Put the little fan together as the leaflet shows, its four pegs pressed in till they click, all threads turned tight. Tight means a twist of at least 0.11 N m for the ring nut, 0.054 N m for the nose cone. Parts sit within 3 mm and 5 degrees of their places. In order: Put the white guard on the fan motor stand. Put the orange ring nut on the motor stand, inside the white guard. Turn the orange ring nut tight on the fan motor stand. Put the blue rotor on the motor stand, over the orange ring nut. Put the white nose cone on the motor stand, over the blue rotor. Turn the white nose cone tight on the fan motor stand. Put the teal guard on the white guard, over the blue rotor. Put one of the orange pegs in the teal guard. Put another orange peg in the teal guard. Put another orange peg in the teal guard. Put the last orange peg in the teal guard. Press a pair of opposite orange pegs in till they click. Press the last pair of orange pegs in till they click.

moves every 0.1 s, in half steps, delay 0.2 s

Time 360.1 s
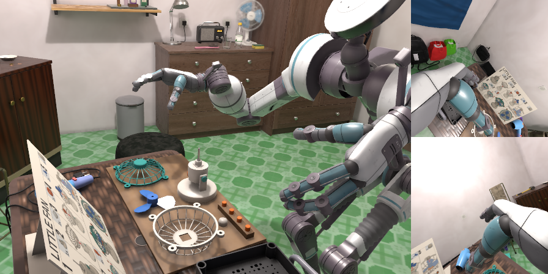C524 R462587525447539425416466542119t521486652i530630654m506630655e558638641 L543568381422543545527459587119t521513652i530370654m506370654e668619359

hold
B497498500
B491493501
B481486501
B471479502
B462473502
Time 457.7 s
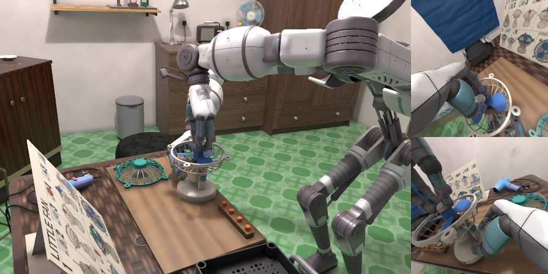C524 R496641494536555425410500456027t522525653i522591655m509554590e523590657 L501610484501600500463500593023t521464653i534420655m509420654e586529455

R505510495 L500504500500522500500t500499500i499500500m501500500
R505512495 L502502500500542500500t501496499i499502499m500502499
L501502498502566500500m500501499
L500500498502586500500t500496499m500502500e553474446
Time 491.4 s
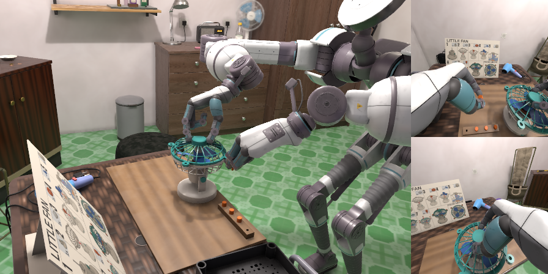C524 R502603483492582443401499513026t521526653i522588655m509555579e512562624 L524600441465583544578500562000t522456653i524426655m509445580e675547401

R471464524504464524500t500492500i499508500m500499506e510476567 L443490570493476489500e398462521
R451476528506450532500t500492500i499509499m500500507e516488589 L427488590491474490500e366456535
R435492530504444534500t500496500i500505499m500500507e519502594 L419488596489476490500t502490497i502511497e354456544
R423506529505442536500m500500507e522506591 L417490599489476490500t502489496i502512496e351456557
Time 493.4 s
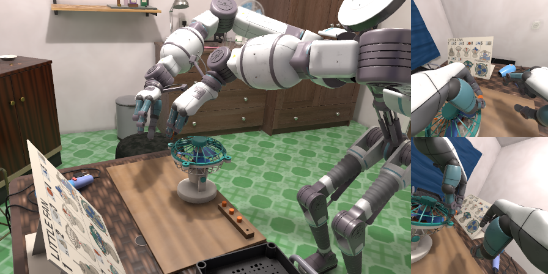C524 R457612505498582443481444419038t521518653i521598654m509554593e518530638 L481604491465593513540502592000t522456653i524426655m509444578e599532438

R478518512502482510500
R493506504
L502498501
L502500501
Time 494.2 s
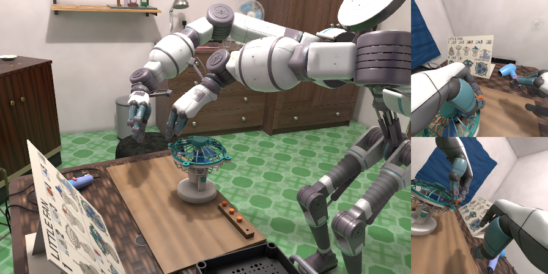C524 R452617508499583444497444417038t521518653i521598654m509554593e516536634 L481606491465593513539502592000t522456653i524426655m509444578e598532438

hold
L500504500
L500508500498500500500
L500510500
L500510500
L500510500
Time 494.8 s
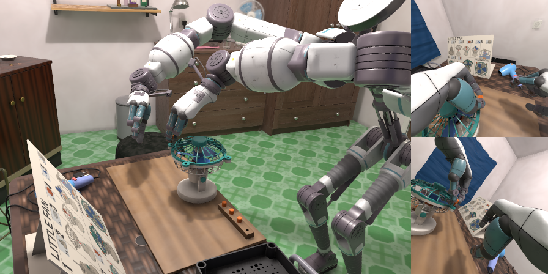C524 R451617508499583444497444417038t521518653i521598654m509554593e516536634 L481607491465593512539503592000t522456653i524426655m509444578e598533438

L502510500
L502508500
L500510500i501509497m500500501
L500510500t501490497i502511496
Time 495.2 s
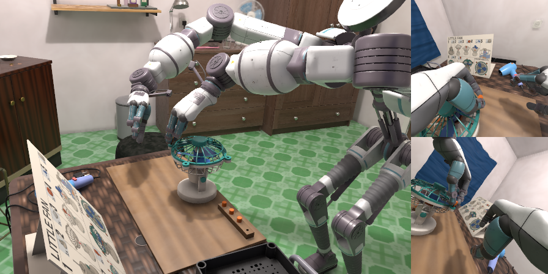C524 R452617508499583444497444417038t521518653i521598654m509554593e516536634 L482608491464593512539503592000t522456653i524426655m509444578e598534437

L500512500t501488497i502512496
Lt501486496i502514496
L498510500t501484495i502515495
L498510500t501483494i503517494e497494505
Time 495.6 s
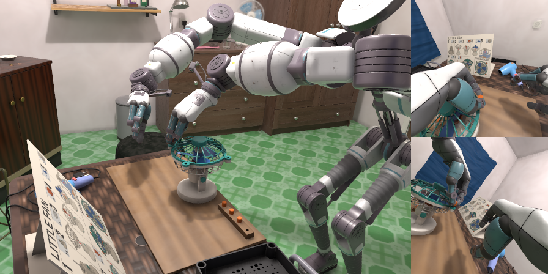C524 R452617508499583444497444417038t521518653i521598654m509554593e516536634 L482609491464593512539503592000t523455653i524427654m509444579e598535437

Li503517494e499498502
hold
hold
hold
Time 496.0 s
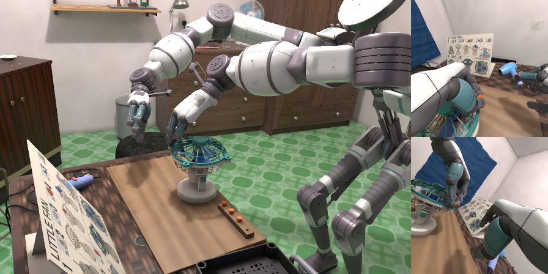C524 R452617508499583444497444417038t521518653i521598654m509554593e516536634 L482609491464593512539503592000t523455653i525427655m509444579e598534438

R500500500
Lt501487496i502513496
L500504500t500496499i500505499
L500502500t500501500i500499500
L500500500
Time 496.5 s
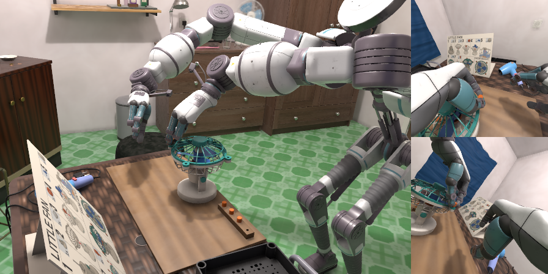C524 R452617508499583444497444417038t521518653i521598654m509554593e516536634 L482609491464593512539503592000t523455653i525427655m509444579e598534438

L500498500t500501500
L502486500500502500500i500499500
L505474495500506500500t500503500i500497500
L516456482507526502500t500508500i499493500m500501504e553482456
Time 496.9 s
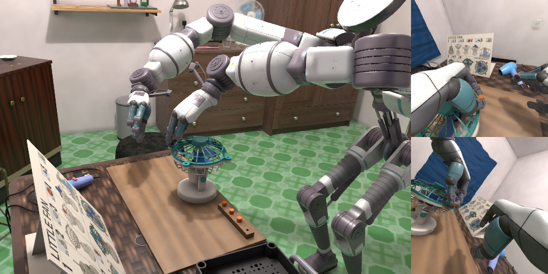C524 R452617508499583444497444417038t521518653i521598654m509554593e516536634 L482609491464593512539503592002t522457653i525425655m509444579e598534437

L528448464511546503500t499509500i498493500m500500507
L550446442516560506500t499506500i498496500m500500507
L568460432516560508500i499499500m500500507e647524394
L586476421513542509500m500500503e648524408
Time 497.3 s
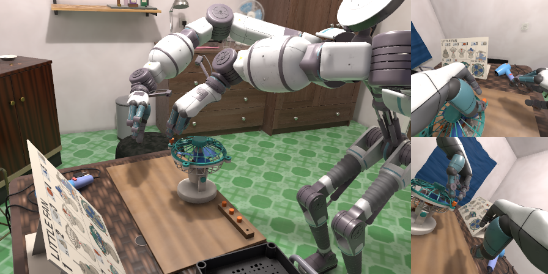C524 R451617508499583444497444417038t521518653i521598654m509554593e516536634 L486600488467592523558500582013t522465653i523418655m509445584e614532425

L598494420508522506500m500500503e644526424
L600528420507512502500m500500503e633540437
L591558418504510501500e623548447
L578582417505512503500e611556458
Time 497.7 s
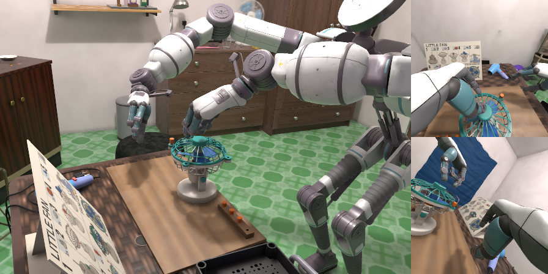C524 R452617508499583444497444417038t521518653i521598654m509554593e516536634 L506597471470587538577498564015t522466653i523418655m509445590e643538409

L569590419505514503500m500501502e603554467
R500504500500500500500 L565600422507514502500e595560475
L560598426507514504500e586552483
L557596428505514505500e575546488
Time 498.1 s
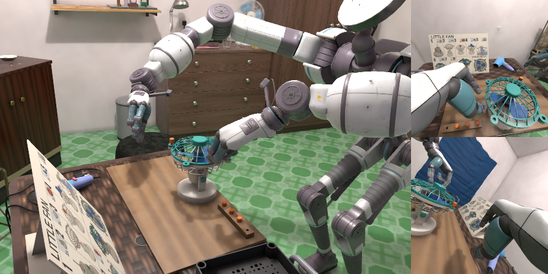C524 R452617508499583444497444417038t521518653i521598654m509554593e516536634 L521615455472586544583498556014t521466653i523418655m509446593e664549402

L548586435504514507500e560532493
L540580451505510503500
L521556468503508503500
L510554491
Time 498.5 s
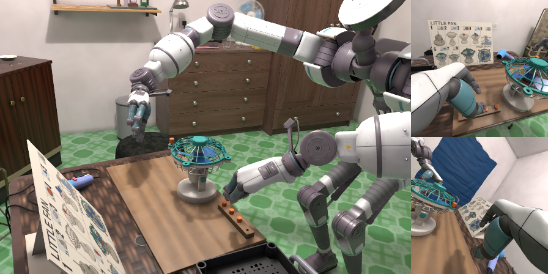C524 R452617508499583444497444417038t521518653i521598654m509554593e516536634 L531631443473583549587500549014t521466653i523418655m509446593e677557400

L499548506
L495536512
L496524507
hold
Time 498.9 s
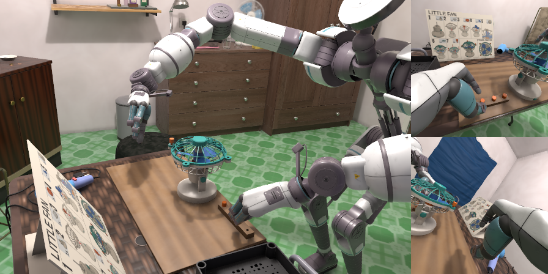C524 R452617508499583444497444417038t521518653i521598654m509554593e516536634 L532642442474582550588500547014t521466653i523418655m509446593e676561400

hold
L500500500
hold
hold
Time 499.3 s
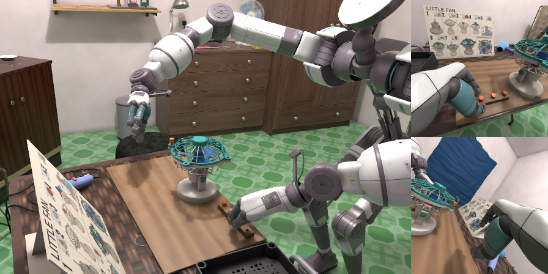C524 R452617508499583444497444417038t521518653i521598654m509554593e516536634 L532644442474582550588500547014t521466653i523418655m509446593e675562400

hold
L500500502502500500500t500497500i500504500
Lt500493500i501507500
Lt500490500i501505500
Lt500496500i501505500
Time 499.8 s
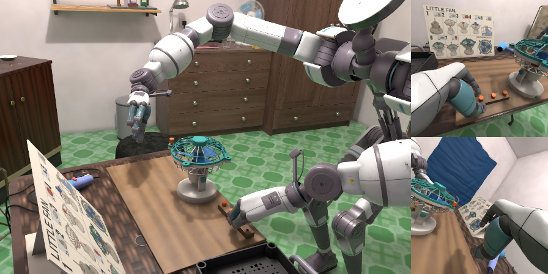C524 R452617508499583444497444417038t521518653i521598654m509554593e516536634 L532644442474582551588499547010t522463653i523421655m509446593e675562400

Lt500496500i501505500
Lt500498499i500503499
Lt501492498i501507498m500500497
L502498500i501507498m500501496
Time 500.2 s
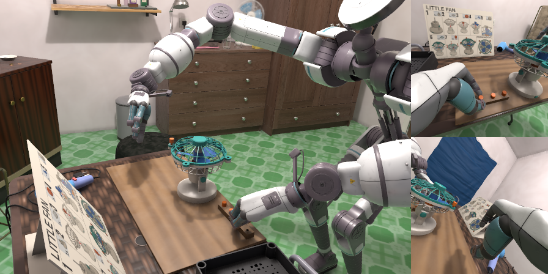C524 R452617508499583444497444417038t521518653i521598654m509554593e516536634 L532644442474582551588499547002t522458653i524426655m509446593e675562400

L502492500t500492498i501508498m500501496
L500482502500502502500t500491497i501509497m500500496
L500466508498504500500t500492498i501507498m500500496
L500454518498510500500m500500496
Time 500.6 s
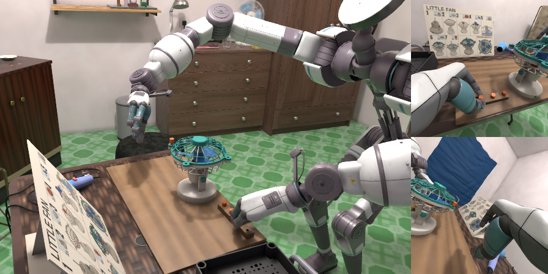C524 R452617508499583444497444417038t521518653i521598654m509554593e516536634 L532642443474582551589500546000t521457653i524427655m509447588e676562400

L503438536496520499500m500500496
L505426552495528497500t501493498m500500496e490458502
L505414571493536498500t501492498i501508498m500500496e482458502
L504410583496540499500t501490497i501510497m500499497e478466503
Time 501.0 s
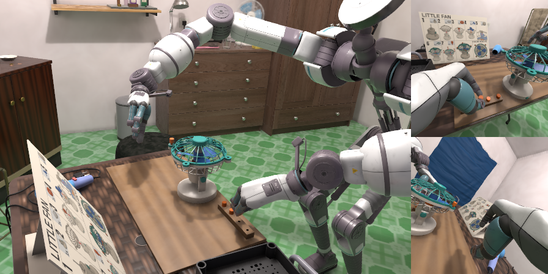C524 R452617508499583444497444417038t521518653i521598654m509554593e516536634 L533632448479583551593501538000t521457653i524427655m509446583e676556400

L504414594497542497500t502488496i502512496m500499498e470478503
L497410597500540498500t502486496i502514495m500498498e456472507
L488430604500538498500t502485495i503516494e438480509
L469440609501536498500t502483494i503517493e413482515
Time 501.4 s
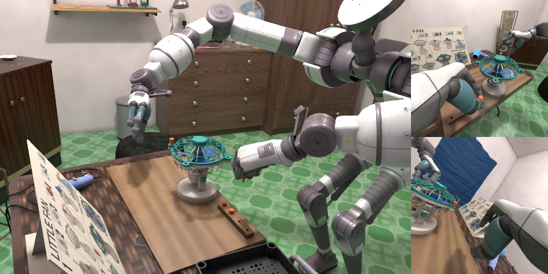C524 R452617508499583444497444417038t521518653i521598654m509554593e516536634 L534613467496585552600500508000t521456653i524428655m509445579e669550401

L444458606503538497500i503517494e388498521
L424472601506540499500t502485495i502515495e369514530
L413486589508538498500t502487496i502513496e362524540
L414490579508534498500t502489497i502511496
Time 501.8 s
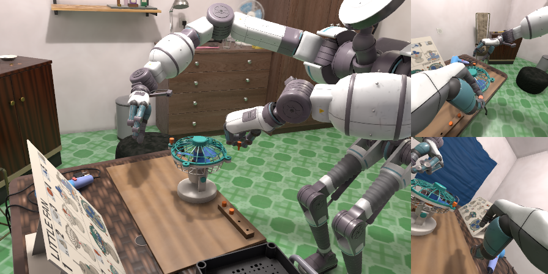C524 R452617508499583444497444417038t521518653i521598654m509554593e516536634 L525603488511585552598499481000t521456653i524428655m509444579e648548405

L431496562506526501500t502491498i502510497
L453512544504518501500t502489497i502512496
L474516521504508501500t502486496i502513496
L491518506t501492498i501508498
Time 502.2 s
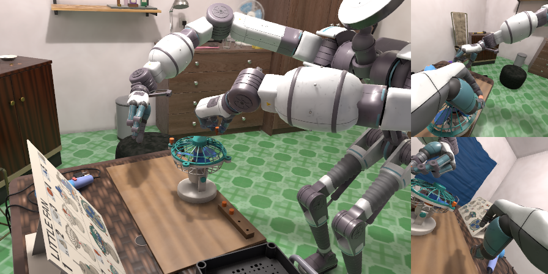C524 R451617508499583444497444417038t521518653i521598654m509554593e516536634 L512602501522582552593499463000t522457653i525428655m509444579e626555413

hold
L502504500t501493498i501507498
hold
Lt501493498
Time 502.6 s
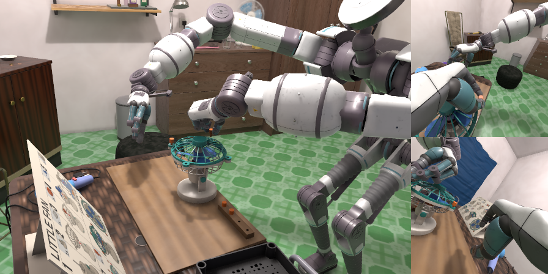C524 R452617508499583444498444417038t521518653i521598654m509554593e516536634 L510605502522582553592500461001t521457653i524427655m509444579e624557414

hold
Li501506498
Lt501494498
hold
Lt501493498i501507498
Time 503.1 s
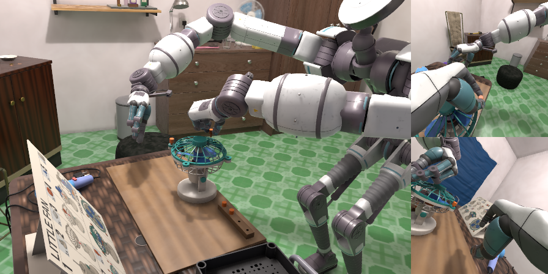C524 R452617508499583444497444417038t521518653i521598654m509554593e516536634 L510605502522582553592500461001t521457653i524427655m509444579e625557414

L498502500498500499500
L498506499e493490504
L498510500
L498512500
L500512500
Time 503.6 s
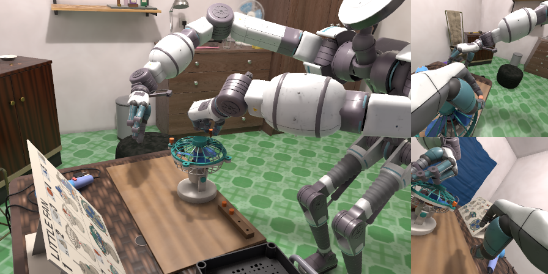C524 R452617508499583444497444417038t521518653i521598654m509554593e516536634 L510606502523582552592499461001t521457653i524427655m509444579e624556414

L500510500
L500508500
L500506500
L500508500t502492498i501508498
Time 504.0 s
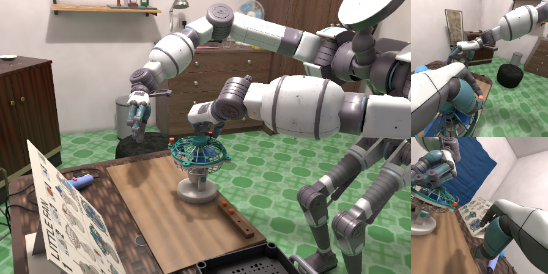C524 R452617508499583444497444417038t521518653i521598654m509554593e516536634 L510608502523582553592499461001t522457653i524427655m509444579e624557414

L500510500t501490497i501510497
L500510500t501488496i501512496
Lt501486496i502513495
L500508500t501485495i503515494
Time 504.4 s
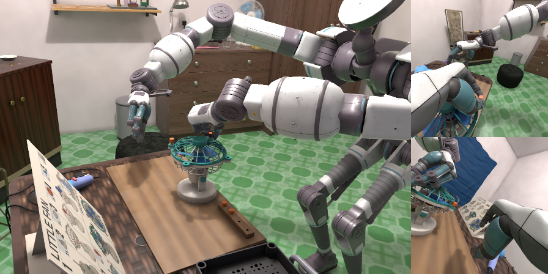C524 R452617508499583444497444417038t521518653i521598654m509554593e516536634 L510608502523582553592499461000t522456653i524428655m509444579e624558414

Lt501483495i503517494
L500508500t501483494
hold
hold
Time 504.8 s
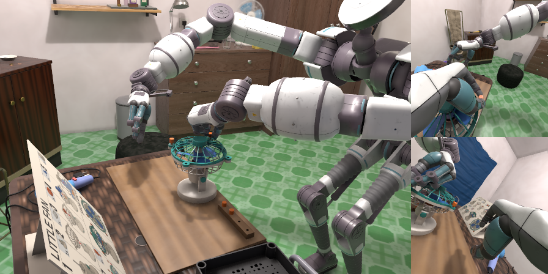C524 R452617508499583444498444417038t521518653i521598654m509554593e516536634 L510608502523582553592499461000t523456653i525428654m509444579e624558414

hold
hold
L500510500
L500510500498500500500
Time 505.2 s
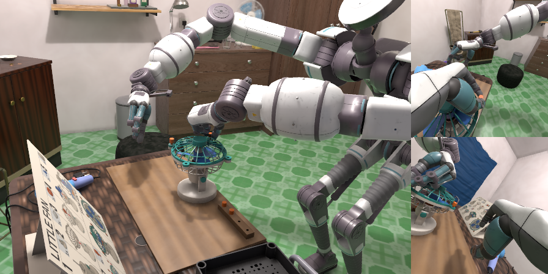C524 R452617508499583444498444417038t521518653i521598654m509554593e516536634 L510608502523582553592499461000t523456652i525428655m509444579e624558414

L500512500
L500510502
L502508501500500502500
hold
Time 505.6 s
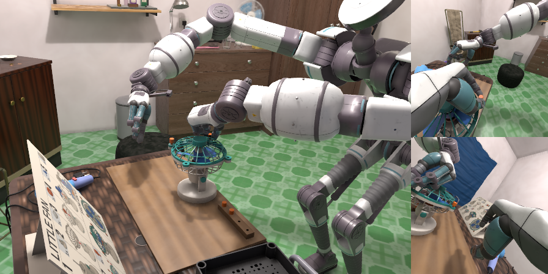C524 R452617508499583444497444417038t521518653i521598654m509554593e516536634 L509609502522582552592499461000t522456652i525428655m509444579e624558414

hold
L500508500
hold
hold
